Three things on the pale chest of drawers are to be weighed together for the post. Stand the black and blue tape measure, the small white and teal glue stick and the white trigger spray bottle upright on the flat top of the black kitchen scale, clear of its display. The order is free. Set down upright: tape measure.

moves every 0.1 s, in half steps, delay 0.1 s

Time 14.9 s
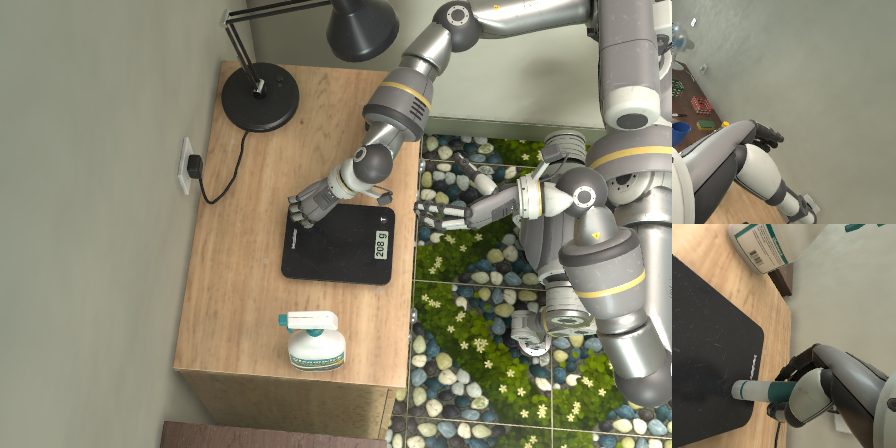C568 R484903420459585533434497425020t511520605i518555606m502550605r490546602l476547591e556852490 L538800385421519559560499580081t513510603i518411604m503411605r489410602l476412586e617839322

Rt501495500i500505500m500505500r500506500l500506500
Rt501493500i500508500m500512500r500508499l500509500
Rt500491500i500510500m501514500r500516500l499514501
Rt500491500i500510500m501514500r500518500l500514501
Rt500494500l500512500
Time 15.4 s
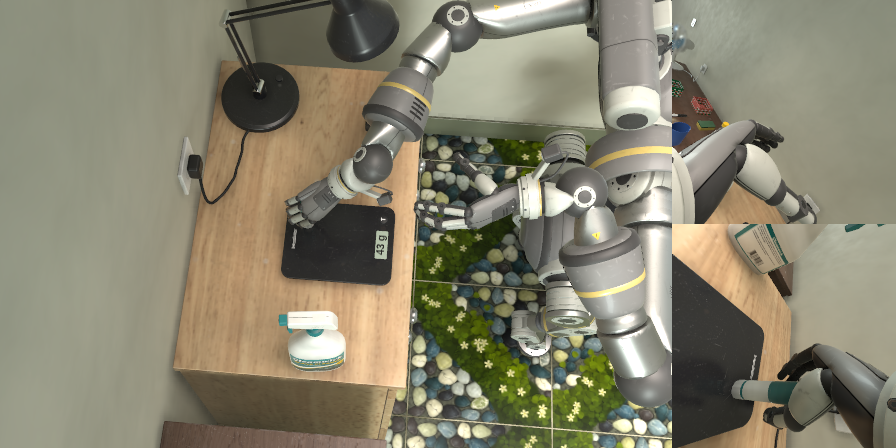C568 R484903420459585533434497425039t512512605i518564606m503563605r490559602l476560592e556852490 L538800385421519559560499580081t513510603i518411604m503411605r489410602l476412586e617838322

Rt500498500r500508500l501508499
Rt500501500l501506499
hold
R502494498
R508486495
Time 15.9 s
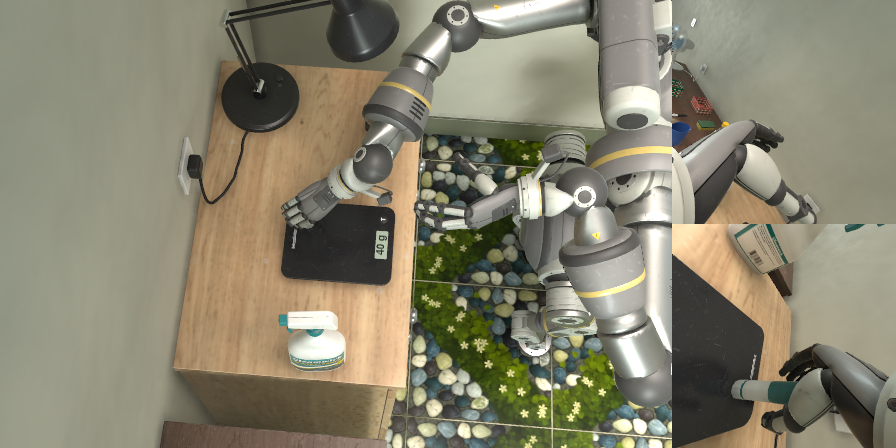C568 R484903420459585533434497425048t512509605i518569606m503570605r490570602l477572591e556852490 L538800385421519559560499580081t513510603i518411604m503411605r489410602l476412586e617838322

R515474490500498502500
R525462485502494504500
R543460487505490508500
R570470496507482511500e497488549
R585484521507476511500e499498577
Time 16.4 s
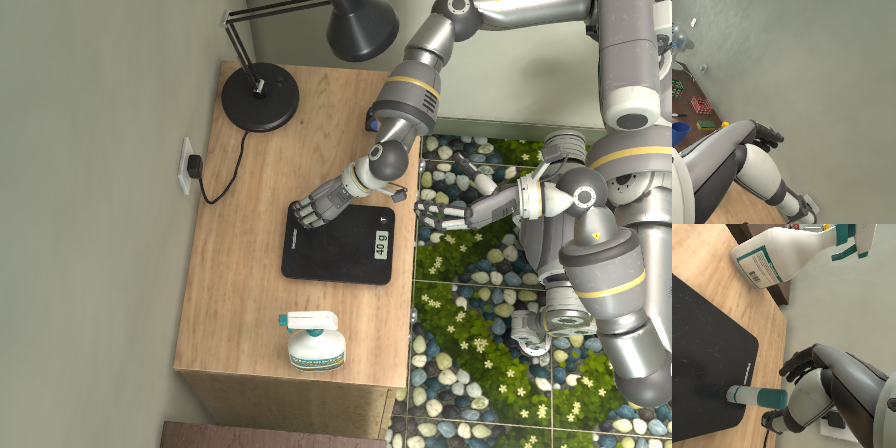C568 R491895417454582532439496421048t512509605i518569606m503570605r490570602l477572591e555847492 L538800385421519559560499580081t513510603i518411604m503411605r489410602l476412586e617838322

R586498549505476509500
R578506572505478508500
R570510585505478506500
R561508592504480502500
R553508597504480500500
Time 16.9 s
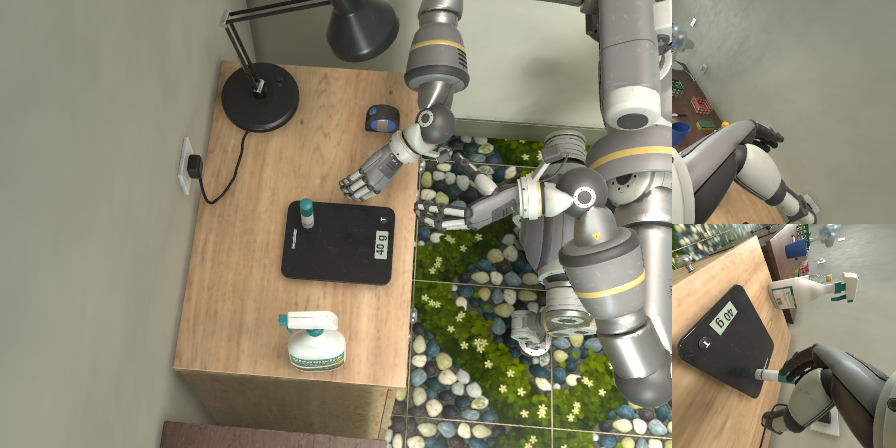C568 R512895433441577524457496410048t512509605i518569606m503570605r490570602l477572591e556846518 L538800385421519559560499580081t513510603i518411604m503411605r489410602l476412586e617839322

R549508599504480500500
R549506599502482500500
R551506597502482498500
R551508595502480496500
R550508587501480494500
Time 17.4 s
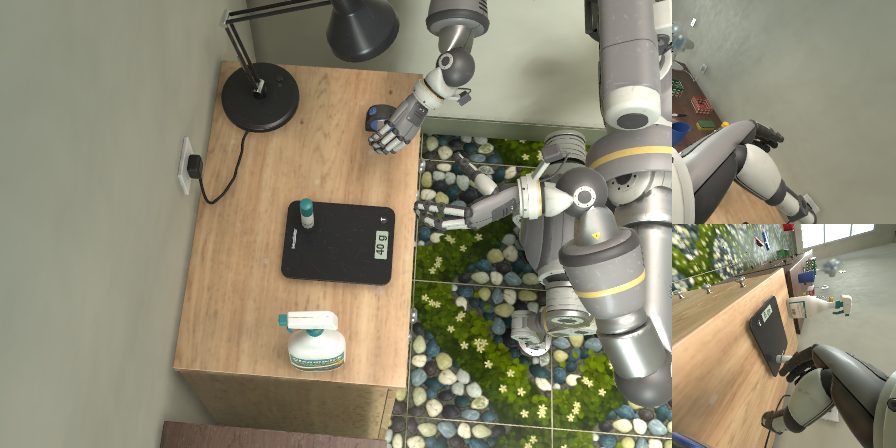C568 R525896459437577515474498403048t512509605i518569606m503570605r490570602l477572591e569844548 L538800385421519559560499580081t513510603i518411604m503411605r489410602l476412586e617839322

R547510577501480494500
R539512562501480494500e560466554
R527514545501482492500e540452530
R513514527501484492500e517454508
R503512512499488494500e504464498
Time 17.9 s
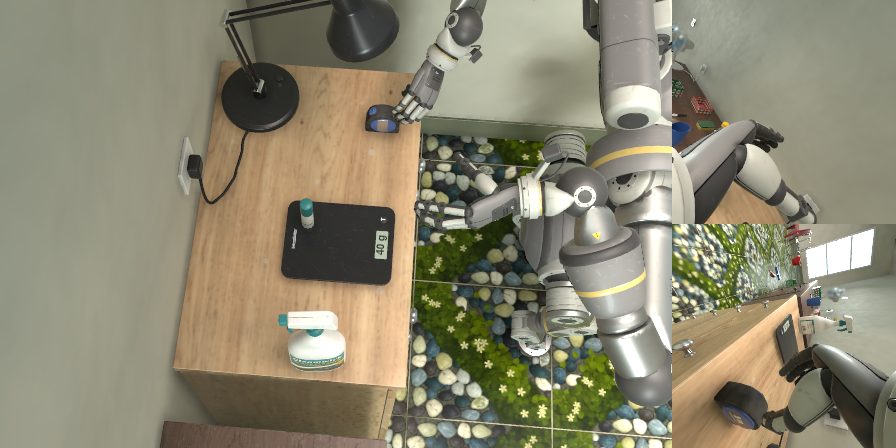C568 R534899475440579505491500400048t512509605i518569606m503570605r490570602l477572591e585837566 L538800385421519559560499580081t513510603i518411604m503411605r489410602l476412586e617838322

R498508504e497474494
Re498486496
R500500500
hold
hold
R490514501502498500500
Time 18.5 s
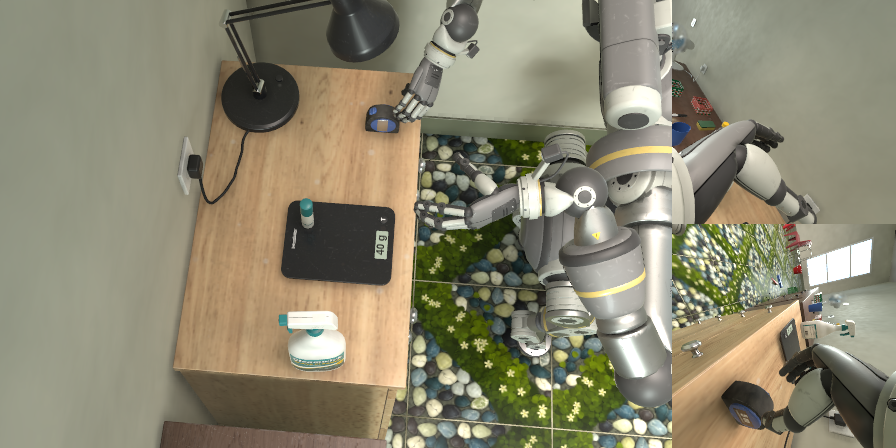C568 R535901477441581502496499400048t512509605i518569606m503570605r490570602l477572591e586831565 L538800385421519559560499580081t513510603i518411604m503411605r489410602l476412586e617838322

R480528502
R470542503
R466546504
R468542504
R474536501
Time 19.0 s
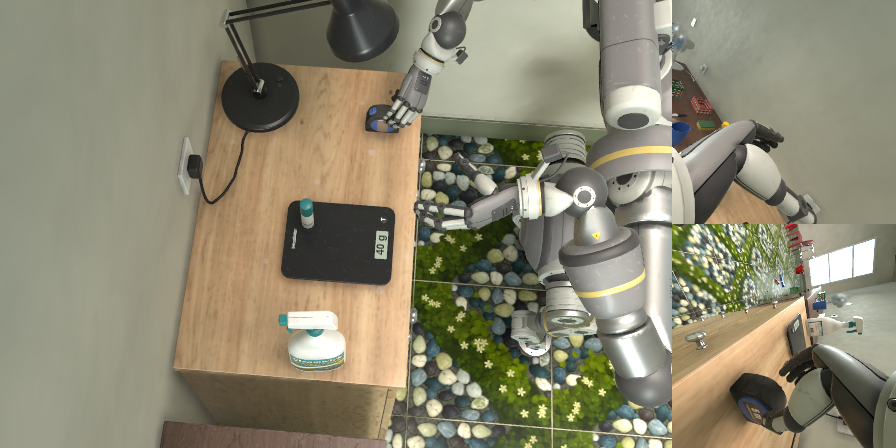C568 R529909477442581502497500400048t512509605i518569606m503570605r490570602l477572591e582835563 L538800385421519559560499580081t513510603i518411604m503411605r489410602l476412586e617838322

R480526502
R486518502
R494510501
hold
R500500500
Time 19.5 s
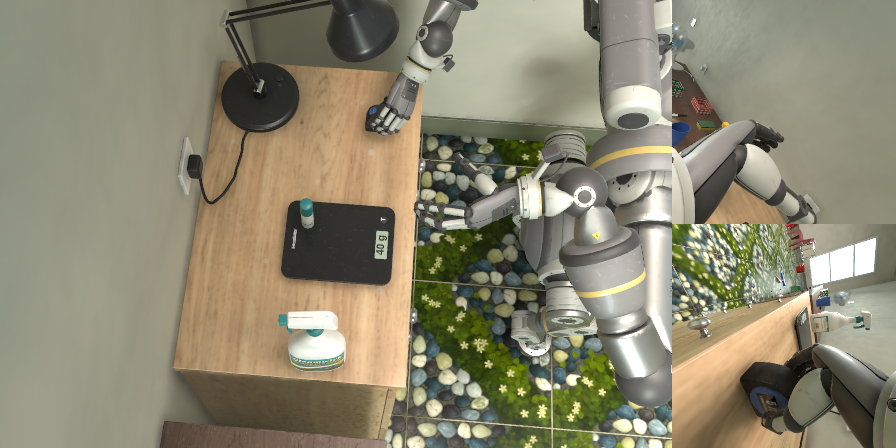C568 R524915478442581502497500400048t512509605i518569606m503570605r490570602l477572591e579840561 L538800385421519559560499580081t513510603i518411604m503411605r489410602l476412586e617838322

hold
Rt500502500i500498500m500498500r500498500l500497500
Rt500506500i500495500m500495500r500495500l500494500
Rm500495500l500494500
Ri500495500m500495500r500495500l500494500
Rt500504500i500494500m500495500r500495500l500494500
Rt500504500i500494500m500495500r500495500l500494500
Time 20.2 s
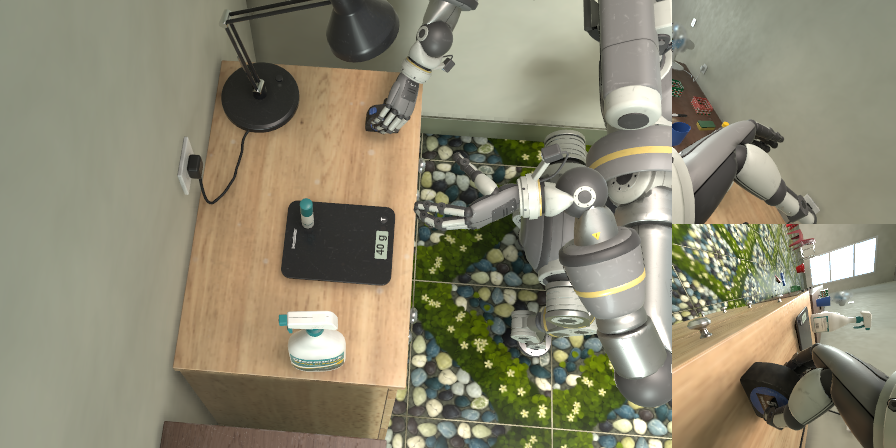C568 R524915478441581502497500400037t512514605i518564606m503564605r490565602l477565591e579840561 L538800385421519559560499580081t513510603i518411604m503411605r489410602l476412586e617838322

Rt500504500i500494500m500495500r500495500l500494500
Rt500502500i500493500m500495500r500494500l500495500
Rt500499500i500499500m500494500r500494500l500495500
Rt501505499i500496499m500499499r500494500l500496500
Rt501516497i499492498m500499499
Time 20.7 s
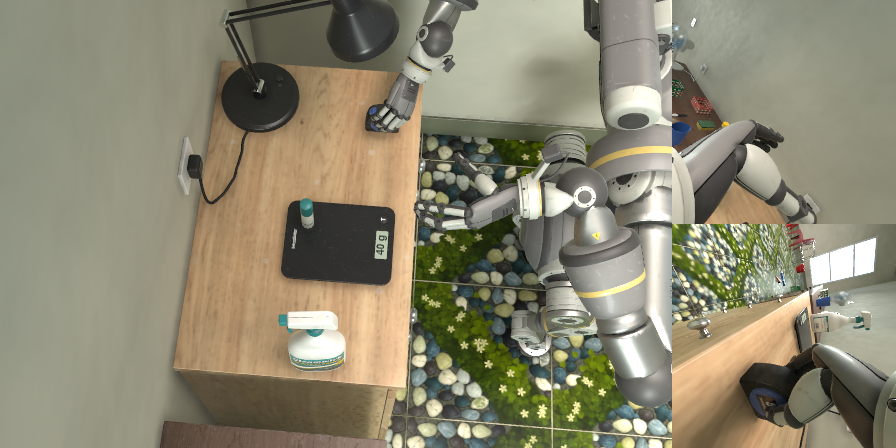C568 R524915477441581502497500400030t512515605i518558606m503557606r490557603l477556591e579840561 L538800385421519559560499580081t513510603i518411604m503411605r489410602l476412586e617838322

Rt502526493i499488496m500497498r500497499
R500498500t502527492i499487496m500495498r500496498
R497486494500502500500t502527492i500486496m500494498r500495498l500499500
R494474485498504500500t502526492i500485496
R485470457498506500500r501496499
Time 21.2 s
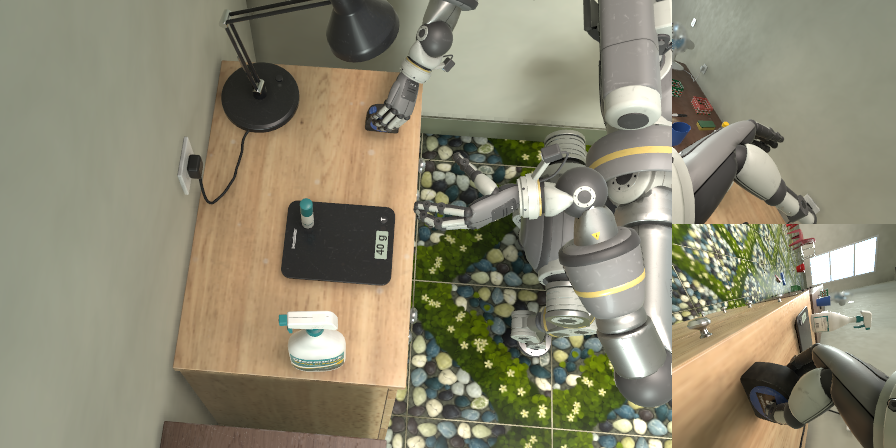C568 R524914477442581503496500400027t513518605i518558606m503557605r489556602l477553591e579839560 L538800385421519559560499580081t513510603i518411604m503411605r489410602l476412586e617838322

R478476432500508500500t500525492i499484495
R468482409500510500500
R463482400500512500500
R462478398500512500500
R460474398500512502500
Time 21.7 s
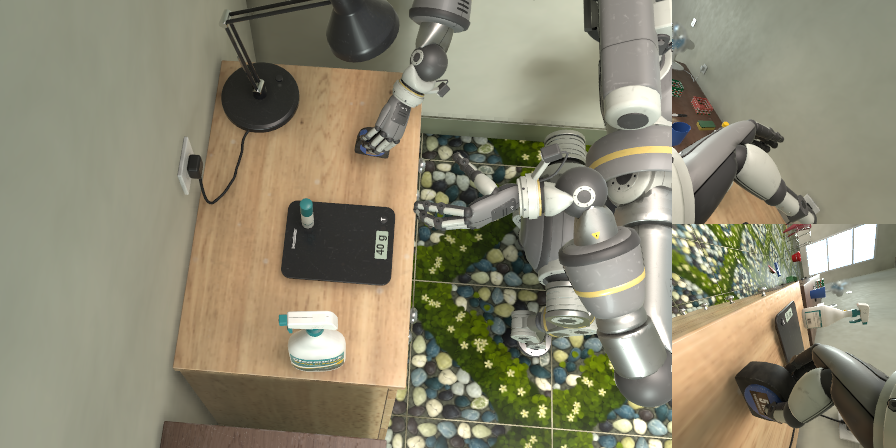C568 R518909459442581507488500401026t514518605i518558606m503557605r490556602l477553591e568840546 L538800385421519559560499580081t513510603i518411604m503411605r489410602l476412586e617838322

R458476398500512502500e450480395
R461480400500512500500t498525492e457468388
R461486408500510500500e470480397
R467492417500508500500e480500410
R472500433500508502500e486510425
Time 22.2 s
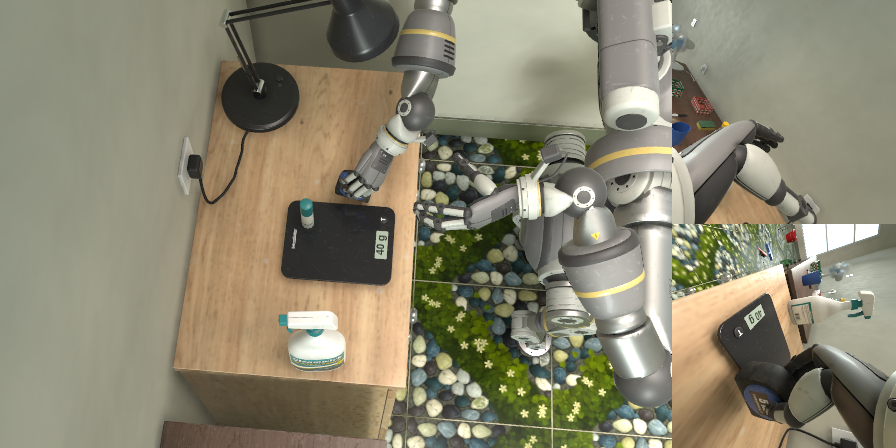C568 R507903432443581513477500403026t513518605i518558606m503557605r490556603l477553591e557836519 L538800384421519559560499580081t513510603i518411604m503411605r489410602l476412586e617838322

R478506444500508502500e491514439
R484510462498506500500e495514454
R491508475498506500500
hold
R500502496
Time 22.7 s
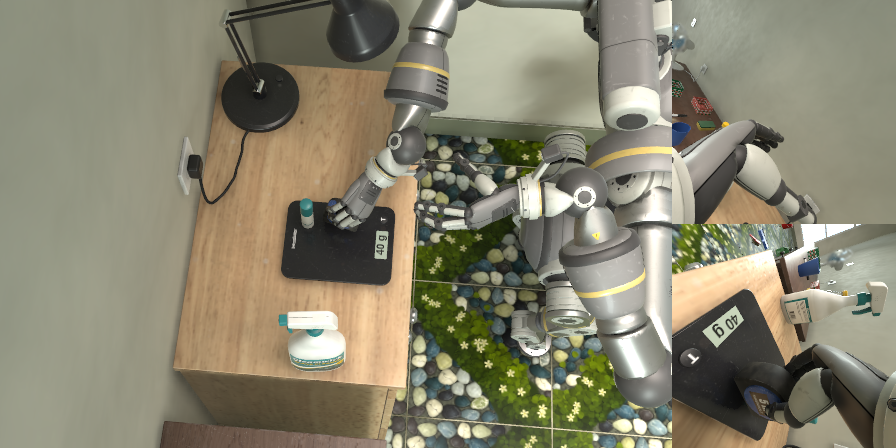C568 R502905419444581517471500404026t513518605i518558606m503557605r490556603l477553591e555839503 L538800385421519559560499580081t513510603i518411604m503411605r489410602l476412586e617838322

hold
hold
R496506500506500499500
R490512501510500499500
R492516499510500499500
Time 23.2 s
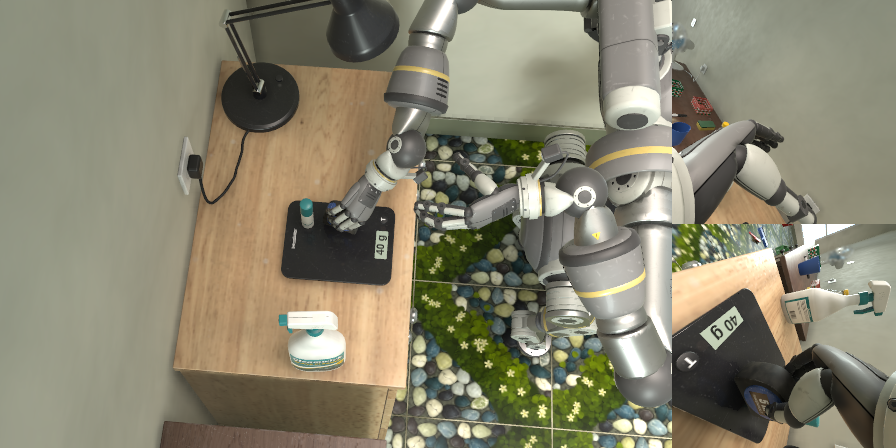C568 R502906418444581518470501404026t513518605i518557606m503557605r490556603l477553591e555840502 L538800385421519559560499580081t513510603i518411604m503411605r489410602l476412586e617838322

R496514500e499518494
R500512502502500500500t498525492
R500512502
hold
hold
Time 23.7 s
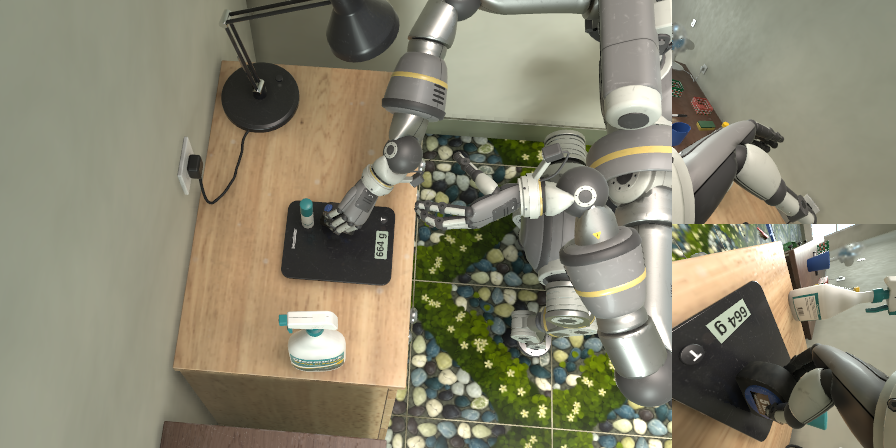C568 R501909419444580522471505405026t512518605i517557606m503557605r490556602l477553591e555842500 L538800385421519559560499580081t513510603i518411604m503411605r489410602l476412586e617838322

hold
hold
R500500500500500500500
hold
hold
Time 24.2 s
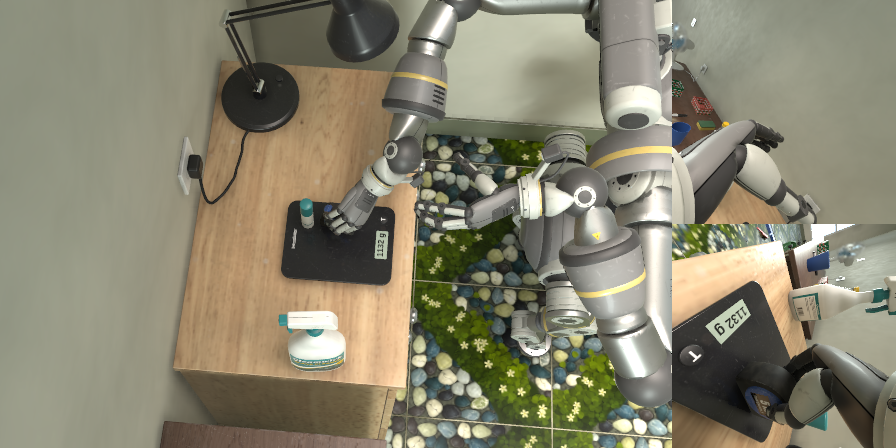C568 R501909418444580522470505405026t512518605i517557606m503557605r490556603l477553591e555842500 L538800385421519559560499580081t513510603i518411604m503411605r489410602l476412586e617839322

hold
R500498500500500500500
hold
hold
hold
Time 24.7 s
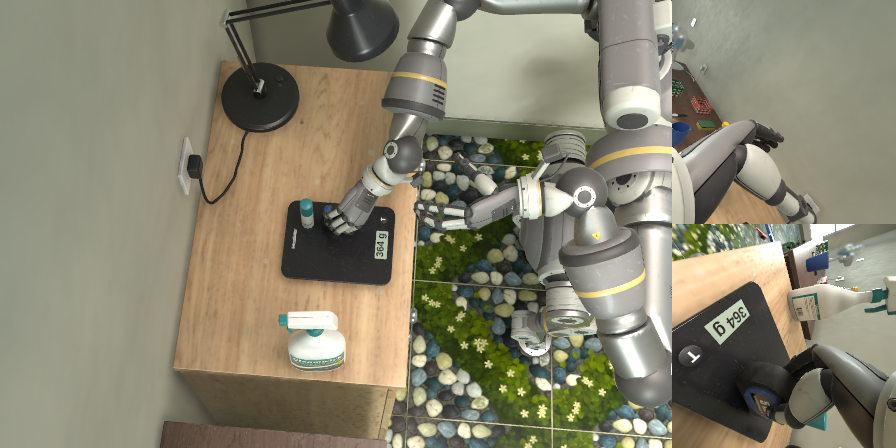C568 R501908418444580521470505405027t512518605i517557606m503557605r490556603l477553591e555842500 L538800385421519559560499580081t513510603i518411604m503411605r489410602l476412586e617838322

R500500500t500524492i500487496m501495499r500495498 L500502498
Rt499512498i500494499m500498500r500498499 L493508493498498496500t500497501i500503501m500504500r500504500l500503502
Rt500499500i499500500m499500500r500499500 L484518486497494492500t500493501i500507501m500507500r500507500l500505503
Ri500501500m500501500r500501500l500501500 L473530477494490487500t500490501i500510501m500510500r500510500l500507504
L464540470494486483500t500489500i500510500m500511500r500510500l500508504
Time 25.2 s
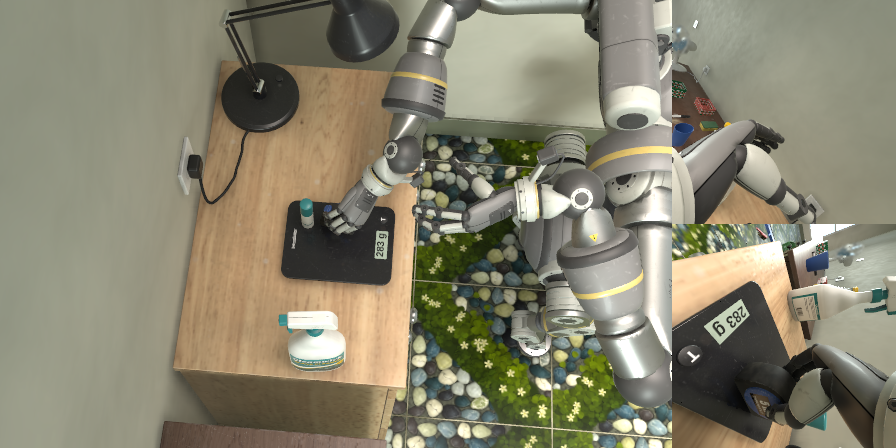C568 R501908418444580521470505405028t512516605i518558606m503557605r489557603l477553591e555842500 L536802383421522557558498581080t513507604i518415605m503414605r490414602l476415587e617839322

Rt500501500i500501500m500501500r500502500l500502500 L458548462492482479500t500489500i500510500m500511500r500511500l500509503
Rt500499500i500502500m500502500r500502500l500502500 L455554459489480477500t500489500i500510500m500511500r500511500l500510502
Rt500496500i500506500m500505500r500506500l500506500 L453556459489480475500t500495500i500502500m500501500r500506500l500506501
Rt500494499i500508500m500509500r500510500l500511500 L451556461491480475500t501482498i500509499m500505499r500505500l500504500
R506500499i500507500m500508500r500509500l500514500 L451556459489480473500t500499500i500501500m500502500r500502500
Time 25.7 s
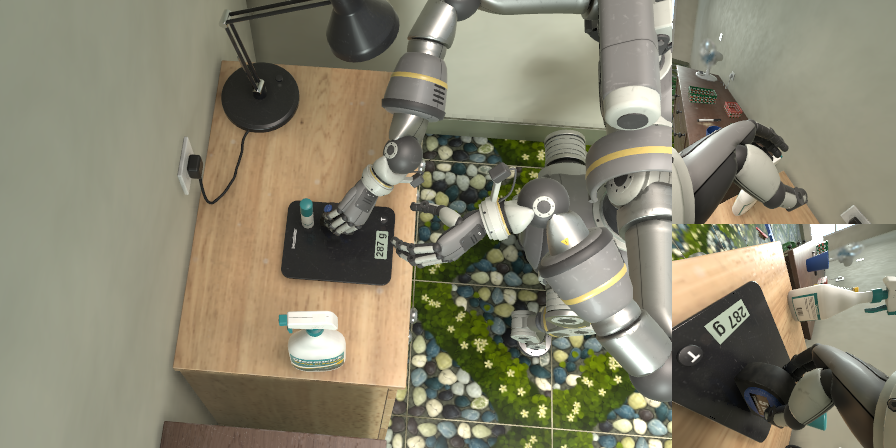C568 R501908418444580521470505405034t512514605i518561606m503560605r489560603l477556591e555842500 L525816373419542542544494590049t513491605i518430606m503429605r490430602l477429592e620828323

R512496499502500498500t501498500 L451556459489480473500t500496500i500503500r500502500
R517482494 L451556457491480475500t499505500m500502500
R525466491 L451556455489478475500
R540456498t500501500 L451554455489480475500m500501500
R549452511498500500500 L451552459489480475500t500501500
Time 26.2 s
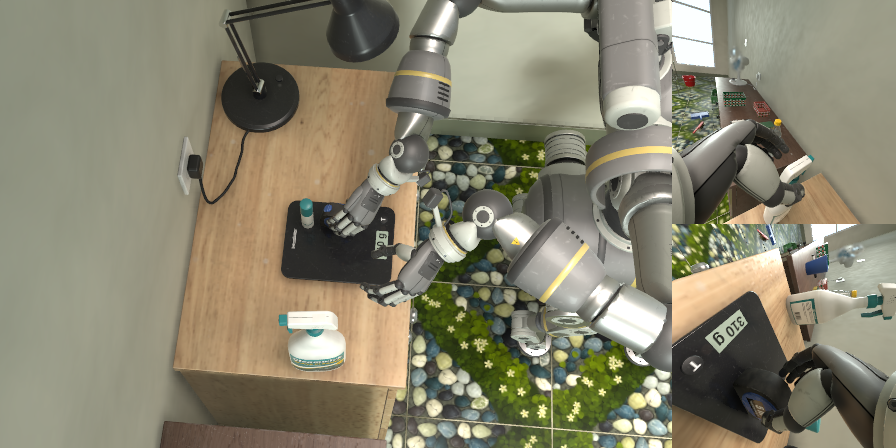C568 R504905417445580522471506405046t513510605i518568606m503568605r489568603l476570591e555839500 L512832360426564522524494597042t512487604i518433605m503432605r490432602l477430592e616809330

R558460530 L458546464492482479500
R560468548 L465540472492484481500
R554474552 L474530481494488485500
R546474547 L479522490494490487500
R536478536502500500500 L485516496495492491500
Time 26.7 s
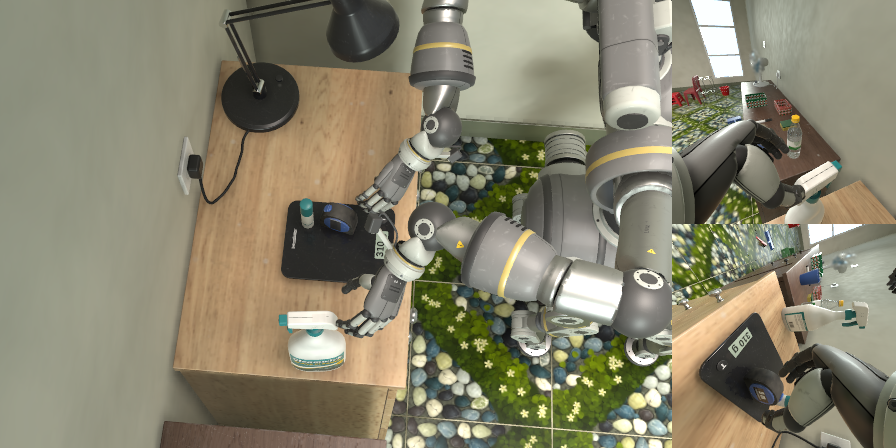C568 R519895426444580521471505405045t513510604i518568606m503568605r489569603l476570591e556831513 L502844351438578507509498600043t512488604i518433605m503432605r490432602l477430592e603799339

R529482529 L492510499497494494500
R523488522 L496504498
R516490516
R509496509
hold
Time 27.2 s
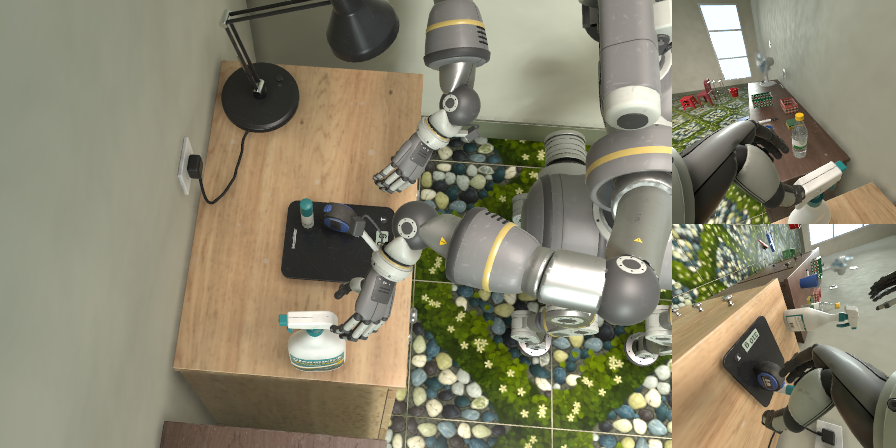C568 R526890434444580522471505405045t513510604i518568606m503568605r489569603l476570591e559826521 L500846350442581503504500600043t512488604i518433605m503432605r490432602l477430592e598797342

hold
hold
L492514503
L480530504
L470542505
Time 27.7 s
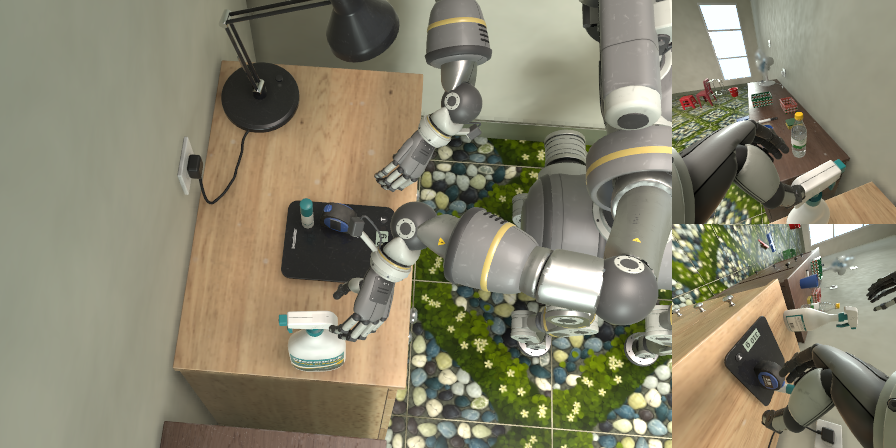C568 R526890434444580522471505405045t513510604i518568606m503568605r489569603l476570591e559826521 L499848350441581503504500600043t512488604i518433605m503432605r490432602l477430592e598798342

L466546504
L470544503
L476536503
L482526502
L486518502
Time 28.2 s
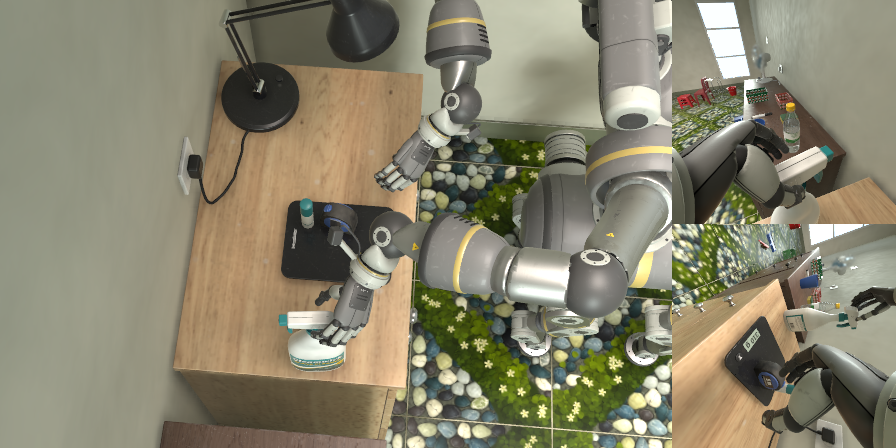C568 R526890434444580522471505405045t513510604i518568606m503568605r489569603l476570591e559826521 L492859351442581503504500600043t512488604i518433605m503432605r490432602l477430592e589800345

hold
L498504500
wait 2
Lt500497500i500504500m500503500r500504500l500504500
Lt500495500i500505500m500505500r500505500l500505500
Li500505500m500505500r500505500l500505500
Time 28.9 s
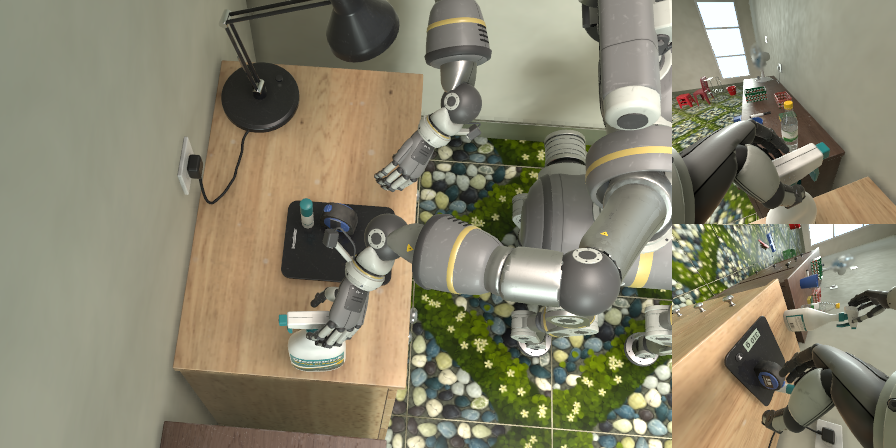C568 R526890434444580522471505405045t513510604i518568606m503568605r489569603l476570591e559826521 L490861351441581503504500600042t512488604i518434605m503433605r490433602l477431592e587801346

Lt500496500i500506500m500505500r500505500l500505500
Lt500496500i500505500m500505500r500505500l500505500
Li500506500m500505500r500505500l500505500
Lt500497500i500506500m500505500r500505500l500505500
Lt500497500i500506500m500505500r500505500l500505500
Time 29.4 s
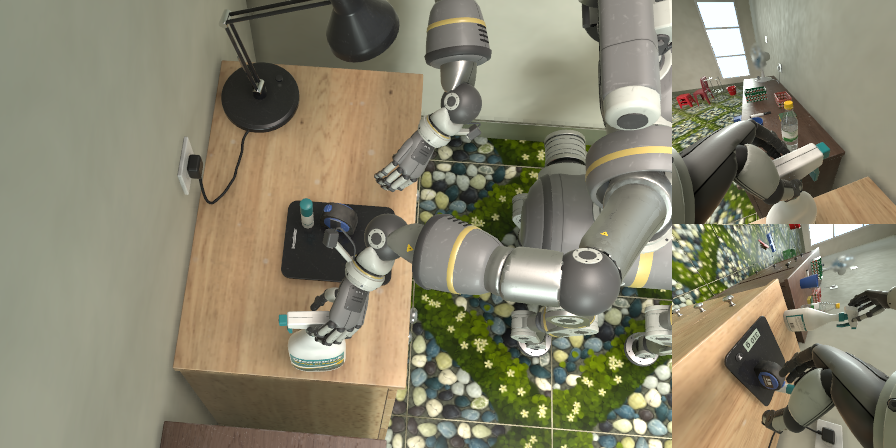C568 R526890434444580522471505405045t513510604i518568606m503568605r489569603l476570591e559826521 L490861351441581503504500600027t513481604i518442606m504441605r490441602l477440592e587801346

Lt500496500i500500499m500505500r500505500l500505500
Lt500501500m500505500r500505500l500505500
Lt500499500i500503500m499500500r500506500l500505500
Lt501486496i500510498m500503498r500502499l500504500
L500500500t503472490i499516495m500505497r500503499
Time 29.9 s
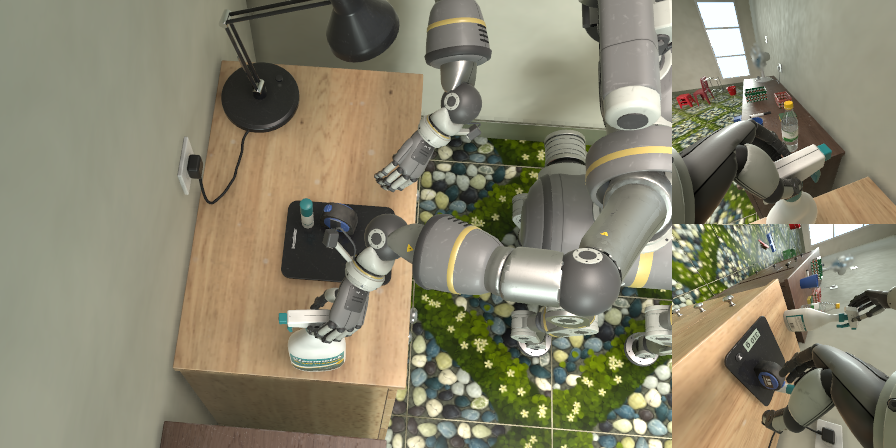C568 R526890434444580522471505405045t513510604i518568606m503568605r489569603l476570591e559826521 L490861351441581503504500600023t513481605i518445605m503447606r490448603l477448592e587801346

Lt504465485i499519492m501509496r501506498
L500492502t504467486r501506498l500502500
L500480504500502500500t504467486i500520492m500509497r501506498
L502470518500504500500r500506498l501502499
L506464538500508500500t503466485l501503499
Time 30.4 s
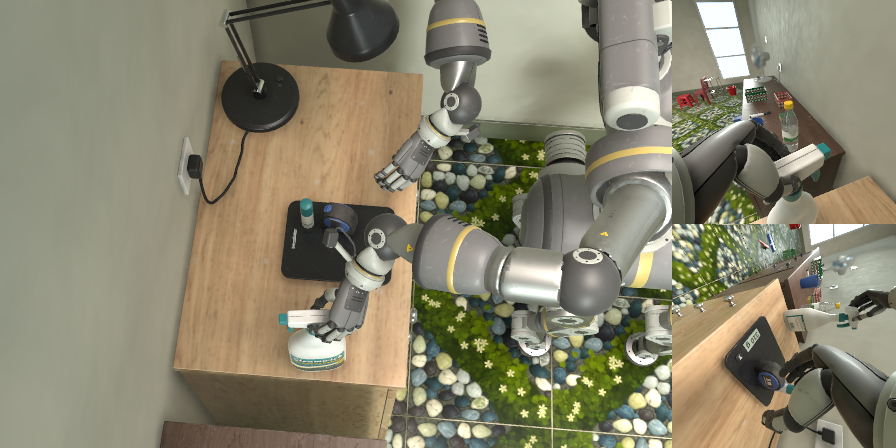C568 R526890434445580522471506405045t513510604i518568606m503568605r489569603l476570591e559826521 L490860351442581503505500600018t513478604i519447605m503448605r490449602l477450592e587801346

L511462561500510500500
L513466577500510500500t504465484i494517493m501507497l500501500e497490510
L514470587500510500500e489494513
L514472591500512500500e485500512
L514470593500514502500i499520492r501506498l501502499e484496518
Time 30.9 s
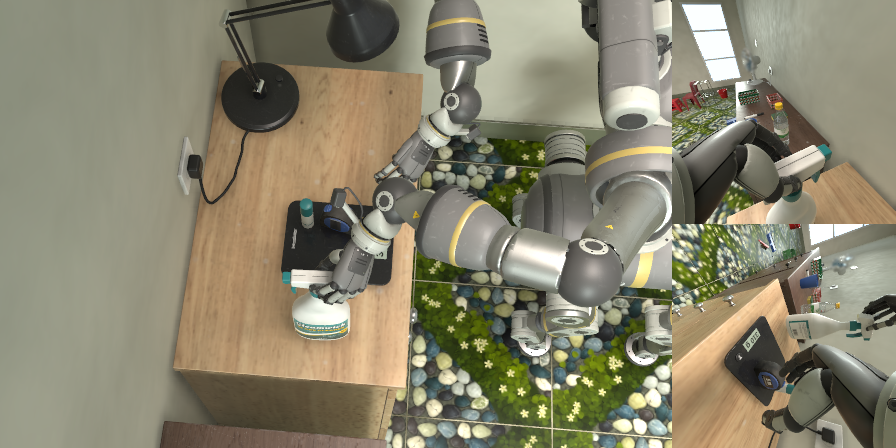C568 R526890434445580522471506405045t513510604i518568606m503568605r489569603l476570591e559826521 L492852368443582507513500599018t512479604i518448605m503448605r489449602l477450592e586798349

L514476593500514500500e478502519
L512486587500512500500e472508519
L513494577502510500500i500521491m500508496l499500500e472514515
L513500565502508500500e471518513
L510506553500506500500e473518513
